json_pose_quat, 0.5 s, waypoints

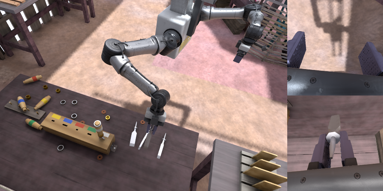R 234 -718 183, 10 -50 -86, 95 31 -8, 19. L 449 3 265, 0 0 -100, 0 -100 0, 94. Base. Camera 381 -1112 983, -29 54 -79, 84 53 6
{"right": {"position": [0.234, -0.718, 0.183], "rotation": [0.191, 0.557, 0.788, -0.183], "gripper": 0.019}, "left": {"position": [0.449, 0.003, 0.265], "rotation": [0.000, 1.000, 0.000, 0.000], "gripper": 0.094}, "base": [0.000, 0.000, 0.000]}

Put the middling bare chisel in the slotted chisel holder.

{"right": {"position": [0.088, -0.765, 0.296], "rotation": [-0.018, 0.618, 0.766, -0.177], "gripper": 0.010}}
